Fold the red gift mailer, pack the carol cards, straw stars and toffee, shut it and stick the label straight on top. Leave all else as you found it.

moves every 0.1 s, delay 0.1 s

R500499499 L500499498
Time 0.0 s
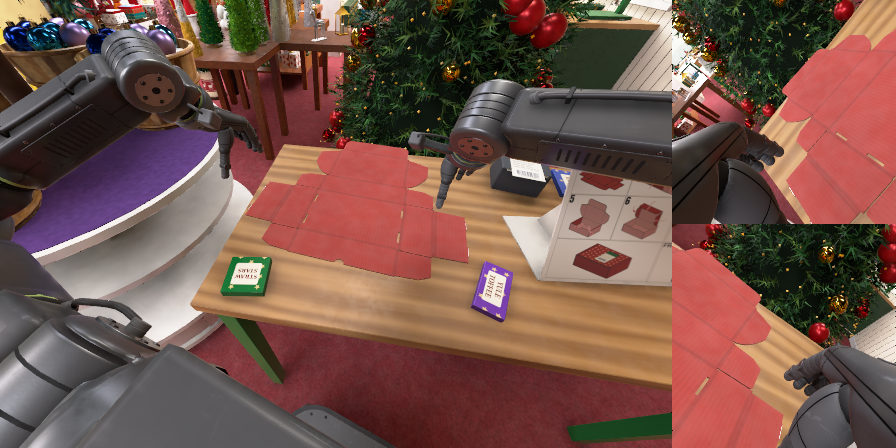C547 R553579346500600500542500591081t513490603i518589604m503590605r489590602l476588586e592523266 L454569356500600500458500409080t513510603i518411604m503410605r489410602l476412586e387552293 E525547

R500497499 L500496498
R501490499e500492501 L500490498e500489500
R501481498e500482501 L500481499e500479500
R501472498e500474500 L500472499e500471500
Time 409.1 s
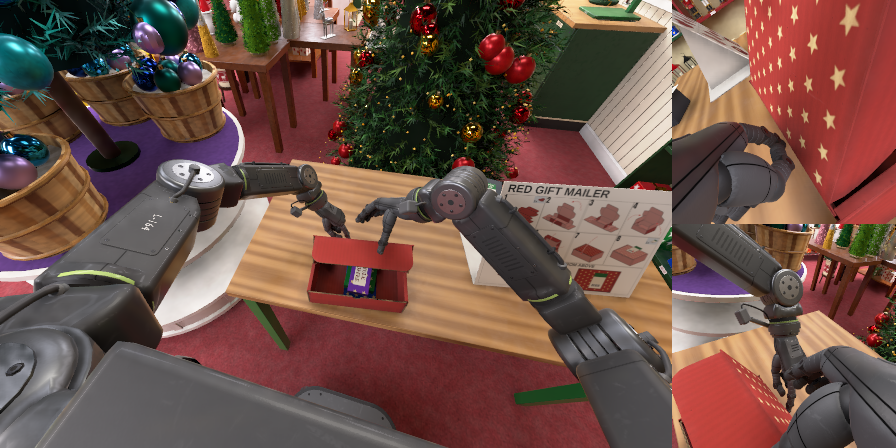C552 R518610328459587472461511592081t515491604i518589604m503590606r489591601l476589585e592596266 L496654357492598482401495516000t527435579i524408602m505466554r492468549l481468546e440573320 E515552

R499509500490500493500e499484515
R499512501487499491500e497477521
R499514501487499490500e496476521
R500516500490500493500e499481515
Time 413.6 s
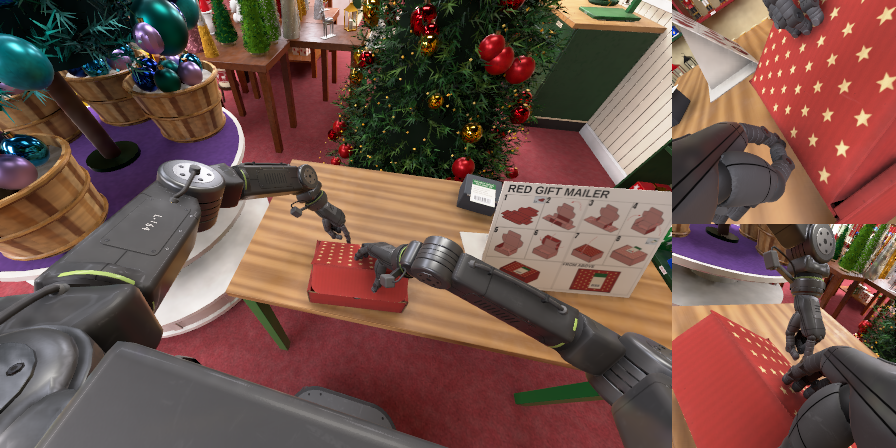C552 R518634318469595493464495593072t514498605i518581605m503584605r489582602l477583588e602597255 L496654358492598482401495516000t527435579i524408602m505466554r492468549l481468546e440573320 E515552

R500506500511499508500t499508501m500502500
R500506501510498508500t499511501i500496501m500497500r500497500l500498501
R500505502510498508500t499508500
R500504503510498509500i500496500
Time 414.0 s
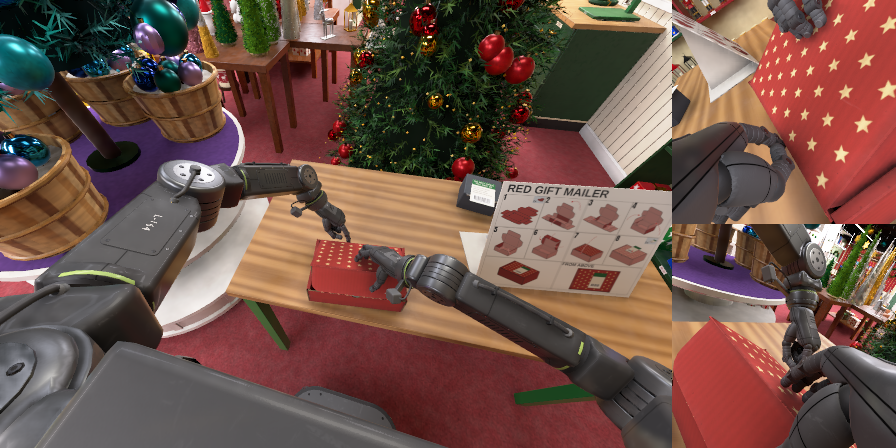C552 R517636319461592504463480591066t513503605i518579606m503584605r489578602l477580590e603599250 L496654358492598482401495516000t527435579i524408602m505466554r492468549l481468546e440573320 E515552

R500504503509498509500i500497500
R500504504509497509500t500507500i500497500m500498500r500499500l500498501 Li501499500
R499503504508496509500t500507500i500497500r500498500 Li501499499
R499503504507496509500t500508500i500497500m500498500l500498501
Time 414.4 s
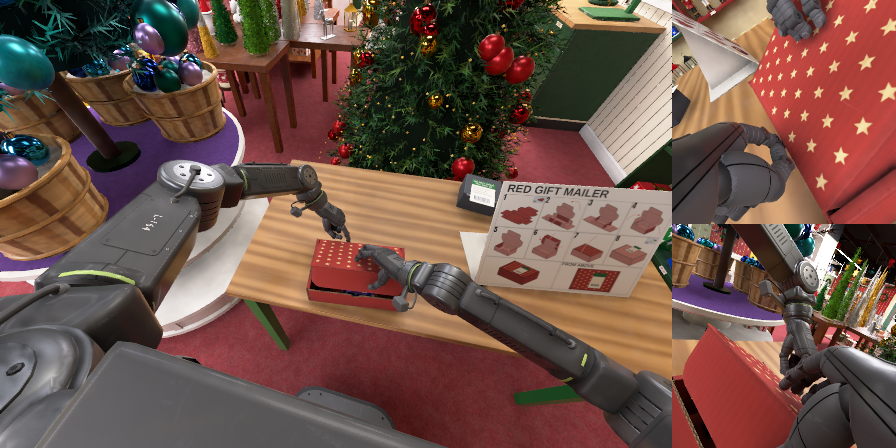C552 R517637320451586511463467587061t513505605i518575606m503582606r489576602l476578591e604600246 L496654358492598482401495516000t527435579i523408602m505466554r492468549l481468546e440573320 E515552

R499502503506497507500t500510500i500496500m500497500r500498500l500498501 Li502499499
R500501502505498505500t499511500i500496500m500496500r500498500l500498501
R500500501503499503500t499512499i500495500m500496500r500497500l500497501 Li502499500
Rt499513499i500494500m500496500r500497500
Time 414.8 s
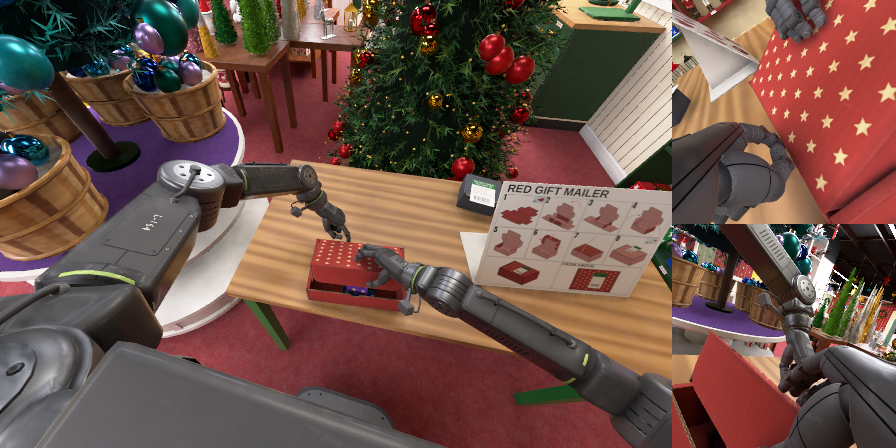C552 R517637321445582514463460584054t514509605i518573606m503578605r489574602l476575592e605599246 L496654358492598482401495516000t527435579i523408602m505466554r492468549l481468546e440573320 E515552

Rt499514499i500492500m500496500r500497500l501497500 Li503499500
Rt500514498i500490499m500496499r500496500l501497500
Rt500515497i499489499m500496499l500497499
Rt500515497i499489499m500496499r500496500l500497500 Li503498499
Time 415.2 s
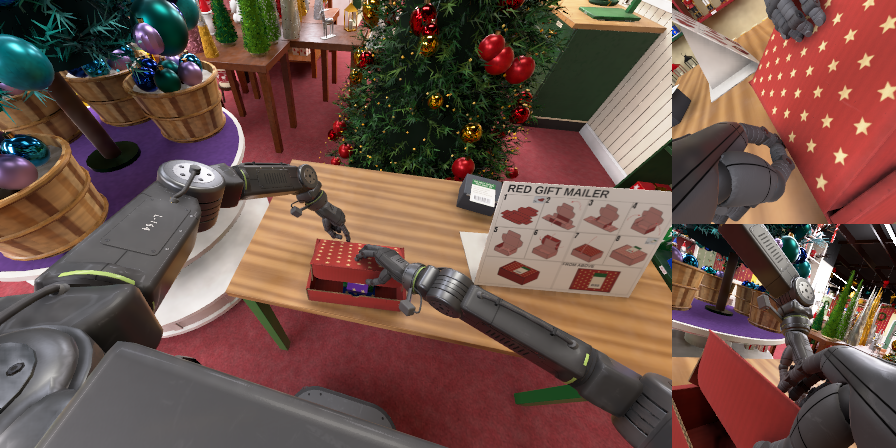C552 R517637321444582515463460584046t514514604i518571605m504573605r489570602l477571592e605599246 L496654358492598482401495516000t527435579i524408602m505466554r492468549l481468546e440573320 E515552

Rt500514497i499488499m500495500r500498500l500497500
Rt500511498i500489499m500496500l500497500
Rt500506500i500492500m500498501
Rt500504500i500494500m500500501
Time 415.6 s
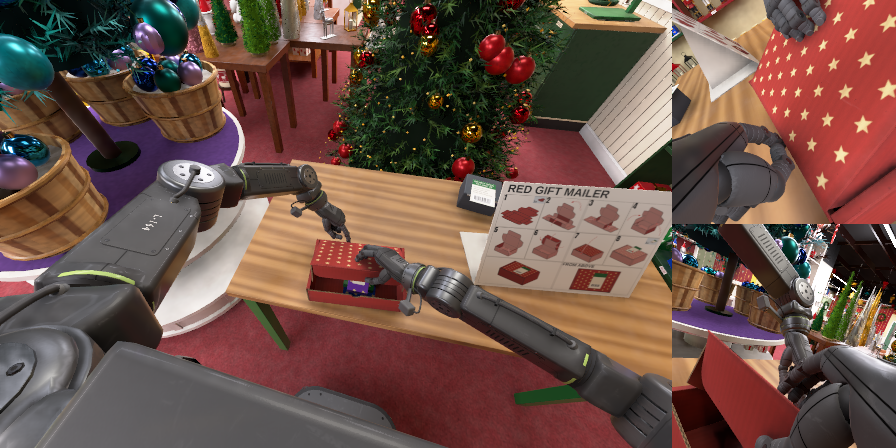C552 R517637321444582515463459584041t514517604i518570605m504571605r489569602l477567592e605600246 L496654358492598482401495516000t527435579i524408602m505466554r492468549l481468546e440573320 E515552

R499501500t499501500i499496500m500501500
R498503501502501500500t499501500
R496506500504501498500t499501500i500497500m500501500
R496508498506502495500 Li502498499
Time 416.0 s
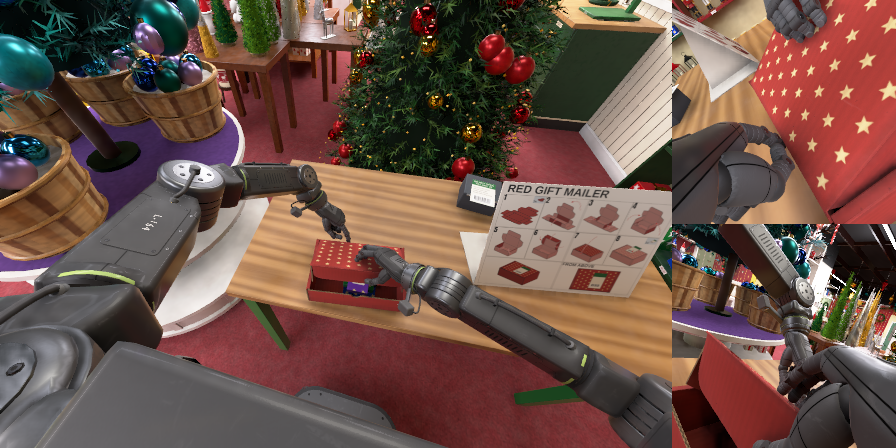C552 R516638321445582517463458583045t514512605i518568605m504572605r489568602l477567592e604601245 L496654358492598482401495515000t527435579i524408602m505466554r492468549l481468546e440573320 E515552

R496509496506504492500t499503500
R496509494504506490500
R496508494501507488500t499504500i499499500
R496507495498508485500
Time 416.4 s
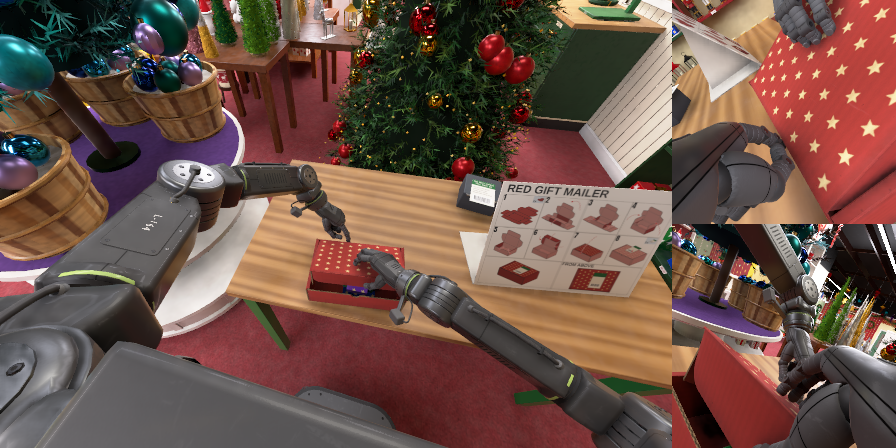C552 R516641320454586523463458583048t514509605i518569605m504572605r489568602l477567592e599608240 L496654358492598482401495515000t527435579i524408602m505466554r492468549l481468546e440573320 E515552

R496506495496508484500i500499500
R496506496494507485500t499505499
R498505497494505489500 Li503497499
R498503498496502493500
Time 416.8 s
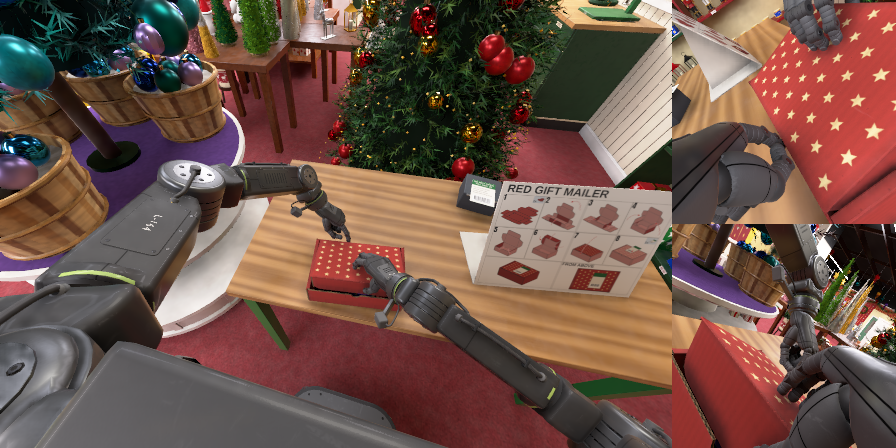C552 R515643319471593522464468588050t515508605i518569605m504572605r489568602l477567592e594612240 L496654358492598482401495515000t527435579i524408602m505466554r492468549l481468546e440573320 E515552

Rt498506500
hold
Li503497498
hold
R499502498499500498500t499504500i500499500 Li503498498
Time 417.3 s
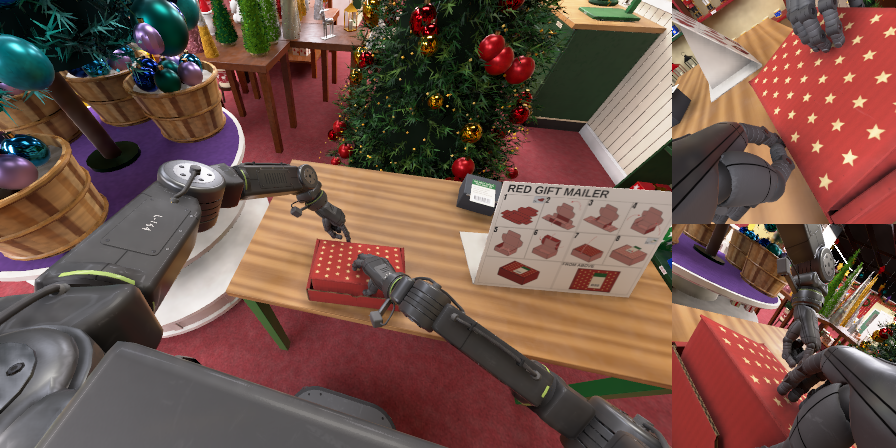C552 R515643318473594521464470589051t515507605i518569605m504572605r489568602l477567592e593612240 L496654358492598482401495515000t527435579i524408602m505466554r492468549l481468546e440573320 E515552

R496504493497501496500t500501500i500499500 Li503498499
R494506489495502492500t500499500i500501500m500501500r500501500l500501500 Li503499499
R494508486493502488500t500498500i500502500m500502500r500502500l500502500 Li503497499
R495508486491503486500t500497500i500503500m500502500r500503500l500503500 Li501499500
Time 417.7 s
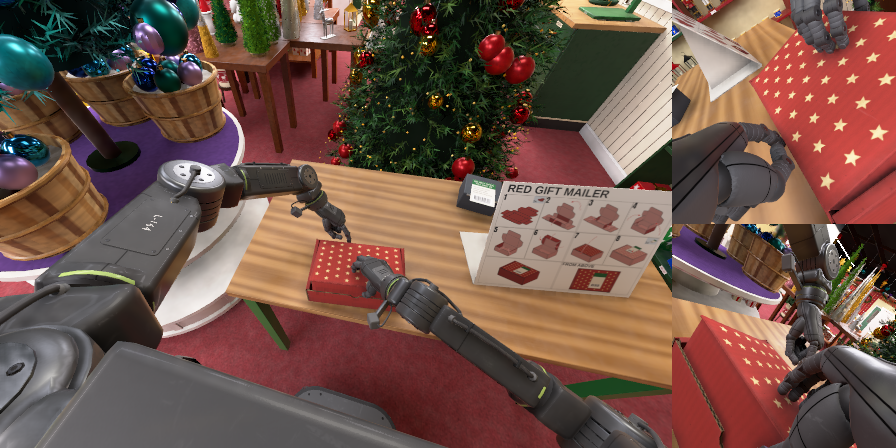C552 R514645316479596518464476590053t515507605i517570605m503574605r489569602l477567592e591613241 L496654358492598482401495516000t527435579i526407601m505466554r492468549l481468546e440573320 E515552

R496509486490503485500t500497500i500503500m500502500r500504500l500503500e486503516 Li500498499
R497510486491503487500t499493500i500509500m500506500r500511500l500511498 Li499499500
R499512487494501491500t498489500i500512501m500512500r500514500l500515496 Li499500500
R499512489m501511499 Li499502501
